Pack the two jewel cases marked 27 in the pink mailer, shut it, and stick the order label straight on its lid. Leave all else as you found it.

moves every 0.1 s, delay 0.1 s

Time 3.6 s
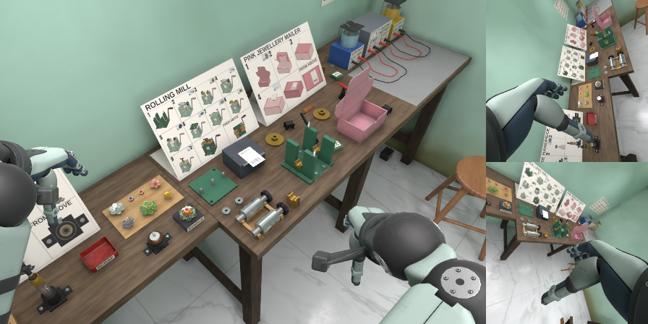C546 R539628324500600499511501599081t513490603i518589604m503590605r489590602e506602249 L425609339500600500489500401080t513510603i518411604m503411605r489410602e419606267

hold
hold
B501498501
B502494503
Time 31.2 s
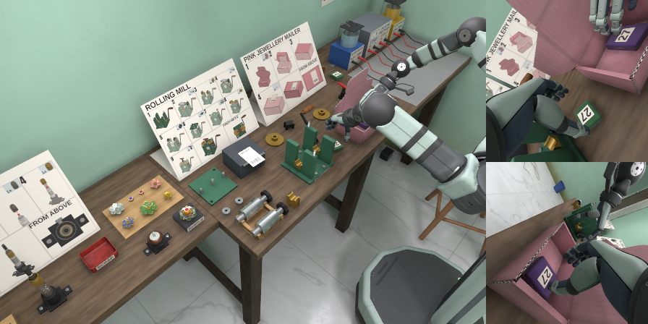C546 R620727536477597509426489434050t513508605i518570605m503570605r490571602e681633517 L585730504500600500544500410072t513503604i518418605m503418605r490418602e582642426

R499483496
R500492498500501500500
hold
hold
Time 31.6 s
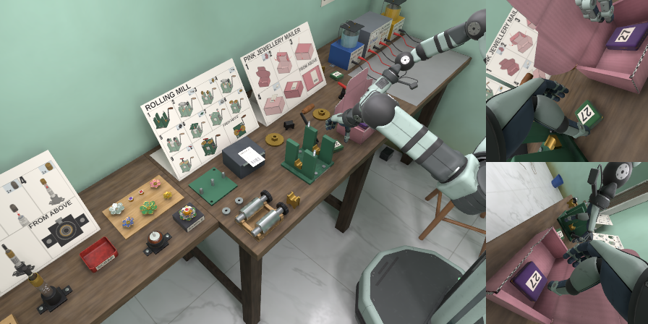C546 R620722535479597511423490437050t513508605i518570605m503570605r490571602e681630514 L585730504500600500544500410072t513503604i518418605m503418605r490418602e582642426

hold
R502498499499502500500t500502500i500498500m500499500r500498500 L500503498
R503496500498505499500t500506500i500495500m500495500r500495500 L500508498
R504494501496509499500t500509500i500492500m500492500r500492500 L499515498500501500500
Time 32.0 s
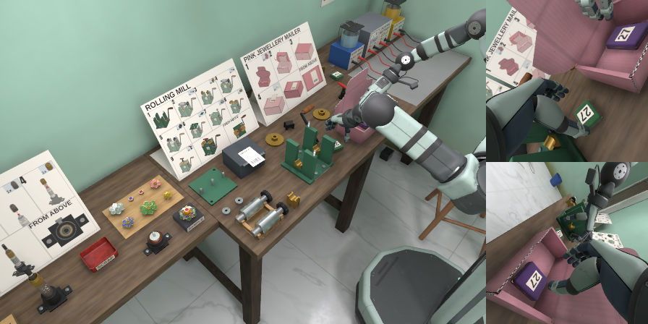C546 R620721535480597510421490440046t513510605i518568605m503568605r490569602e682629514 L585731504500600500544500410072t513503604i518418605m503418605r490418602e582643427

R506492502494513500500t500510500i500495500m500490500r500495500 L499520497
R508491503493515500500t500504500i500495500m500495500r500495500 L499523497500501500500
R509490504493516499500t500503500i500495500m500496500r500495500 L500521498t500498500i500503500m500502500r500502500
R508490504493516499500i500498500m501500500 L501516498t500495500i500506500m500505500r500505500
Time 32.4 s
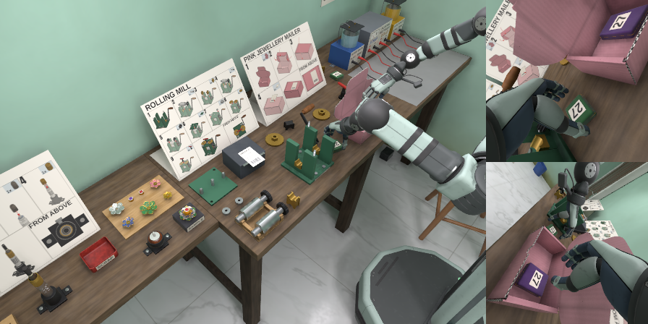C546 R623718537482598505410486459031t513517605i518561605m503560605r490561602e687625514 L584741503500600499543500410071t513502605i518419605m503418605r490418602e581648429

R508490504493516499500t500509498i500495499m501498499 L500511499t500492500i500509500m500509500r500508500
R509491504493516499500t500502500i500499500m500499500 L500506499t500490500i500510500m500510500r500510500
R509491504493516499500t500504499i500496499 Lt500489500i500511500m500511500r500511500
R509491504493517500500t500497501i500501501m500500501 Lt500489500m500511500r500511500
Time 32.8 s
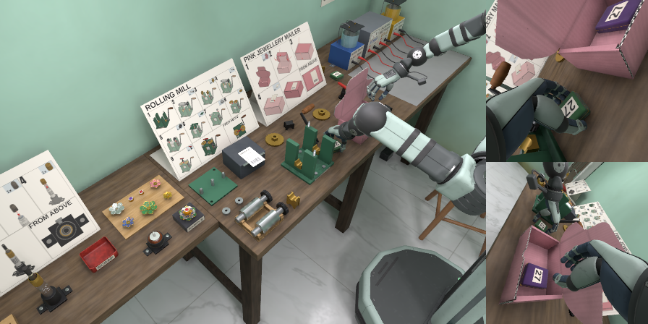C546 R627714539484599498403484483024t513522604i518558605m503558605r490559602e692622513 L584744503500600499543500410048t513492605i518431605m504430605r490429602e581650429

R509491504493517500500i500501500 L500500499t499500500i500500501m500505500r500505500
R509491504493516499500 Lt500496500i500502500m500499500r500501500
R509491504493516499500 Lt500486498i500506499m500500499
R509491504493516499500 Lt501478497i500511499m500503499r500502500
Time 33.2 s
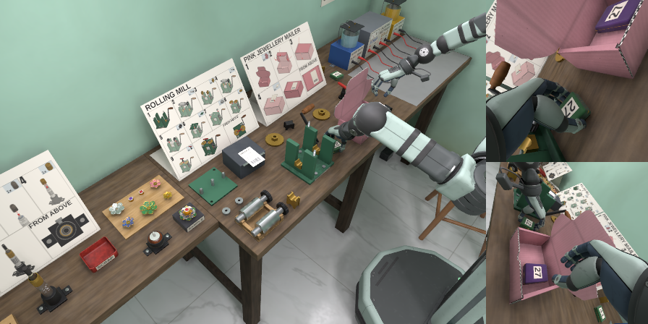C546 R631710541484598492402485509026t513520605i518559605m504559605r490559602e696618511 L584744503500600499543500410046t513491605i518433605m503432605r489433602e581650429

R509491504493516499500 Li500511499m500505499
R509491505493516499500 Lt501479496i500513498m500507499
R509491505493517499500
R509492504492517499500
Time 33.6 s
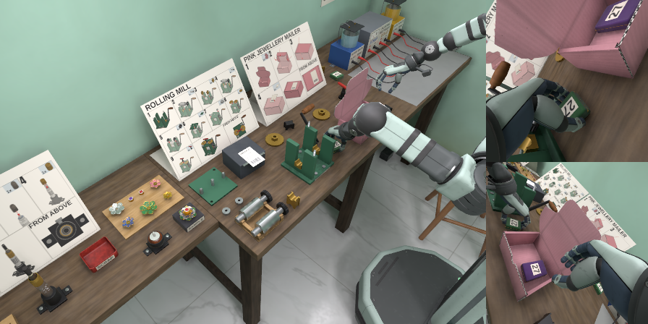C546 R634707543483597485407489534026t513520605i518559605m504559605r490559602e700614508 L584744503500600500543500410045t513490604i518433605m503433605r489433602e581650429

R509492504493516500500
R510492504493516500500
R510492504493516499500
R509492504493515499500
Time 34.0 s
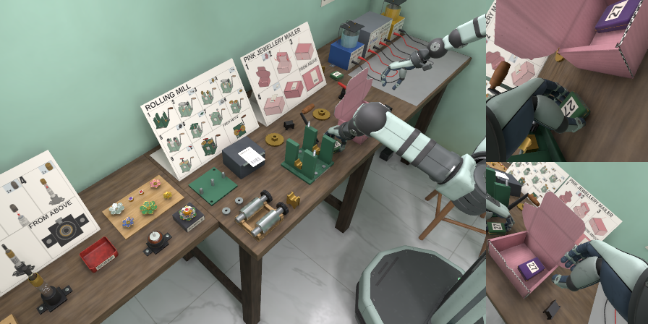C546 R638704545479595479418494557026t513520605i518559605m504559605r490559602e703611505 L584744503500600500543500410045t513490604i518433605m503433605r489433602e581650429

R509494504494514499500
R507496503495510499500
R504497501497507500500
R502498500
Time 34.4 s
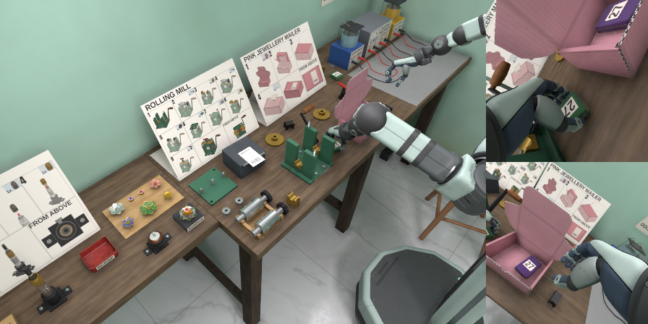C546 R641702547476594476428500570026t513520605i518559605m504559605r490559602e705610503 L584744503500600500543500410045t513490604i518433605m503433605r489433602e581650429

R501498499500501500500
hold
R500499499 Lt500479496
hold
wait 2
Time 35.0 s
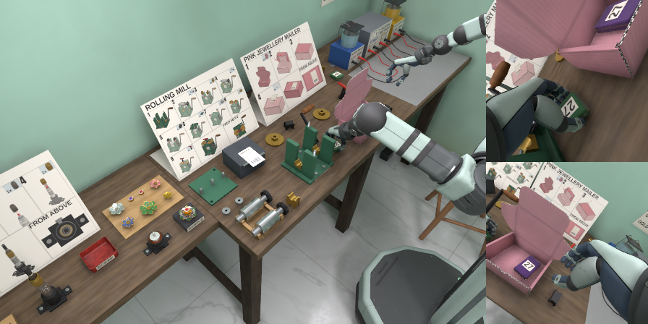C546 R641702547476594476429500570026t513520605i518559605m504559605r490559602e705610502 L584744503500600500543500410045t513490604i518433605m503433605r489433602e581650429

R500500499
hold
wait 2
L501496499
L501492499500499500500
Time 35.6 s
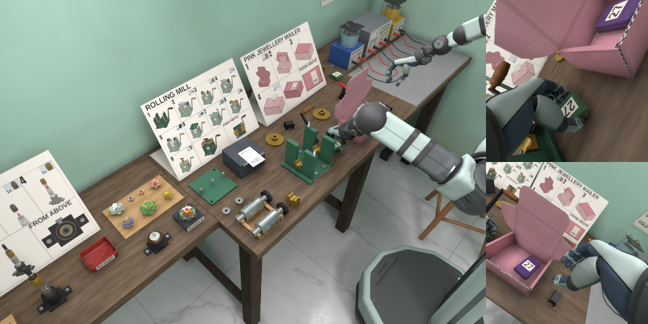C546 R641702547476594476429500570026t513520605i518559605m504559605r490559602e705610503 L584744503500600499543500410045t513490604i518433605m503433605r489433602e581650429

L500482499500497500500
L501471499500493500500
L500460499500488500500
L501453499500485500500e511476498
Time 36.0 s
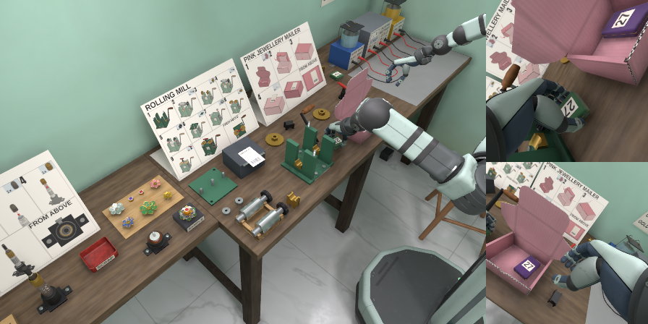C546 R641702547476594476429500570026t513520605i518559605m504559605r490559602e705610503 L584735503500600499550500413045t513490604i518433605m503433605r489433602e584643429

L501452499500484500500e514476499
L500455498500485500500
L500465499500489500500
L500477499500492500500
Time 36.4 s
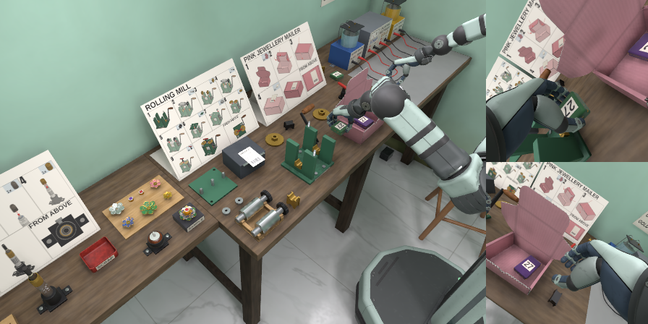C546 R641702547476594476429500570026t513520605i518559605m504559605r490559602e705610503 L584716503500600500568500427045t513490604i518433605m503433605r489433602e589633428

L500489499
hold
hold
Lt499479497r501503499
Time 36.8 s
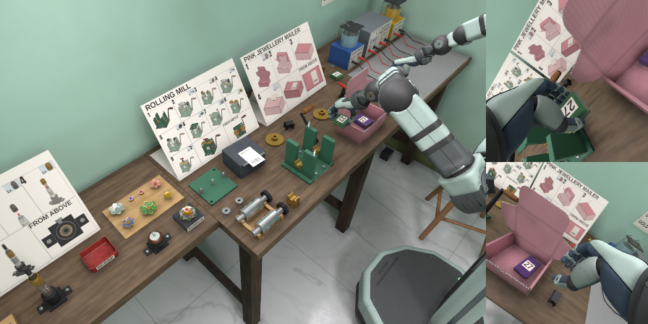C546 R641702547476594476429500570026t513520605i518559605m504559605r490559602e705610503 L584712504500600500571500430045t513490604i518433605m503433605r489433602e591631428

hold
B498497500
B491489500
Lt501478497i499512499 B482477501
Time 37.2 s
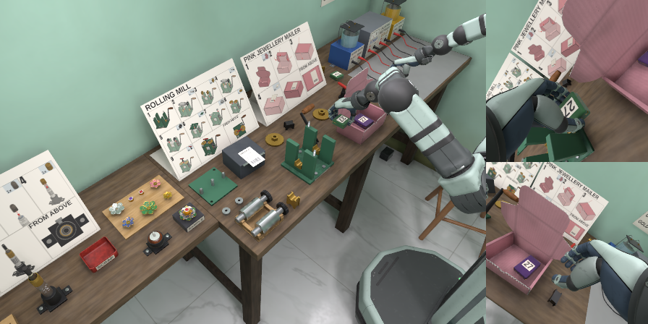C546 R642702547476594476429500570026t513520605i518559605m504559605r490559602e707610503 L585712504501600500571500430045t512490604i518433605m503433605r490433602e593631428

B474466502
B468459502
B464455501
B464454501
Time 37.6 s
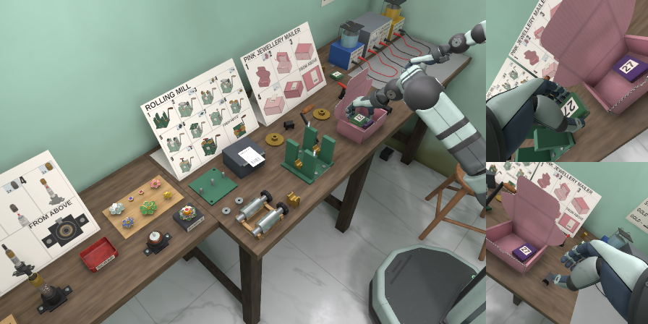C546 R664702550476594476428500570026t513520605i518559605m504559605r490559602e728610505 L607711506500600500572500430045t512490605i518433606m503433605r490433602e614631430

B467457502
Lt502478496i499512498r500503500 B473464502
B480474501
B489486500
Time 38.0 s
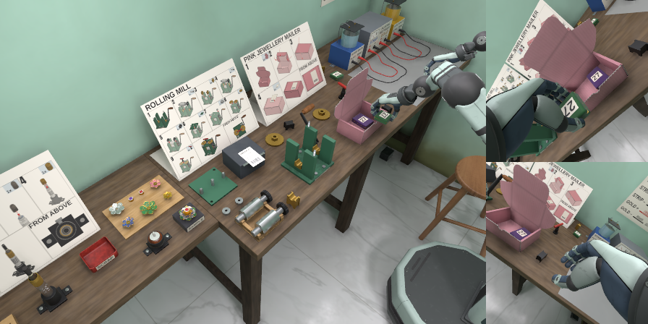C546 R683702553476594475428500570026t513520605i518559605m504559605r490559602e746610508 L627711508500600500572500431045t513490605i517433606m503433605r490433602e633632432

hold
hold
hold
hold
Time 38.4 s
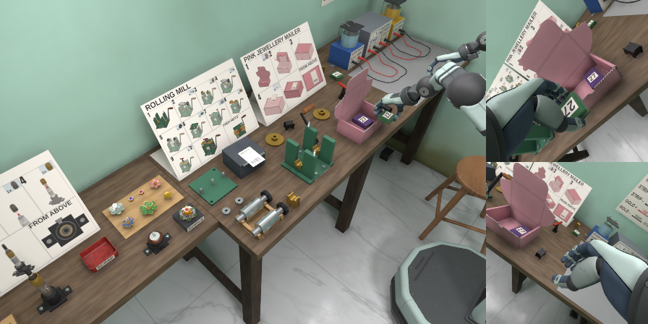C546 R683702552476594476428500569026t513520605i518559605m504559605r490559602e747610508 L626712508500600500572500431044t513490605i517433606m503433605r490433602e634632432

hold
hold
hold
hold
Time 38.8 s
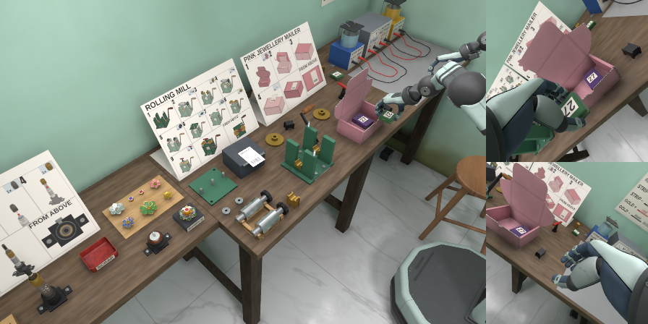C546 R684702552476594475428500570026t513520605i518559605m504559605r490559602e748610508 L628712508500600500572500430044t513490605i517433606m503433605r490433602e634631433

hold
hold
R495499500499500502500t500501500r500498500 L497502502
R487499502497501504500t500506499i500498500m500498500 L491506507
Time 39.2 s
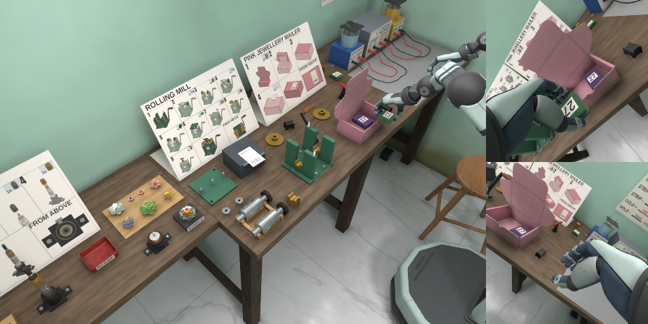C546 R683702552475594475428499570026t513520605i518559605m504559605r490559602e748610509 L627712509500600500572500431044t513490605i517433606m503433605r490433602e634632433

R474501505494502506500t500502500i500499500 L483513515
R464502507491502509500t500503499 L476518522500501500500
R457502509490503511500t500499500i500499500 L472521527
R455502510489504512500 L472520527
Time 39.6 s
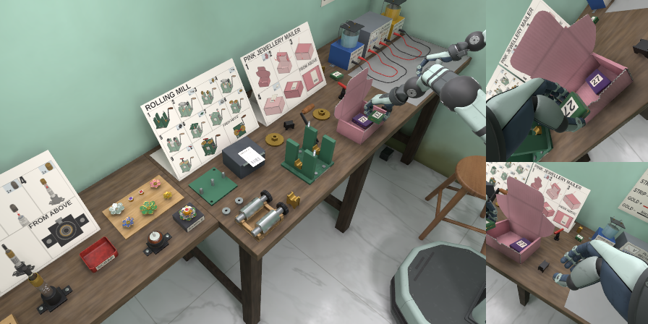C546 R668703556463586465431499572021t513523604i518557605m504557605r490557602e744618517 L617719518500600499571499430044t513490605i517433606m503433605r490433602e635640439

R454502510489503512500 L477517522
R454502509489503512500 L484512516
R453502509489504513500 L491507508
R453502508490504513500 L496503502
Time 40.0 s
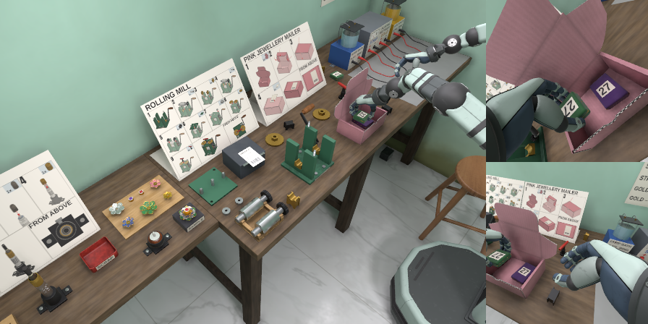C546 R648703560447571454434500575022t513522604i518557605m504557605r490557602e737632527 L610725526500600499571500430044t513490605i517433606m503433605r490433602e637648446

R456503507490503512500
R461503506491503511500 L500499499t500479496i500513498m501506499
R471502504494502508500
R481501501496502505500
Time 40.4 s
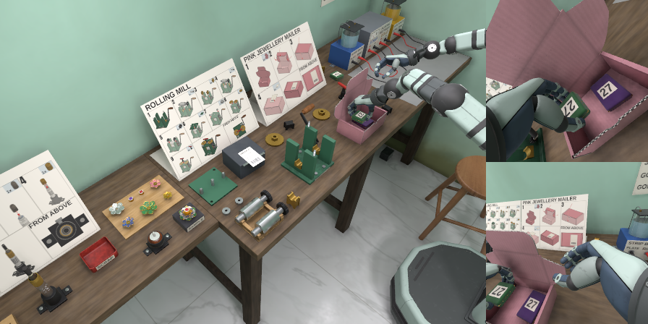C546 R631704564436556448437501578022t513522604i518557605m504557605r490557602e729647532 L609726526500600500571500430045t513490605i517433606m504433605r490433602e637649446

R490499499498501503500
R497499499
hold
hold
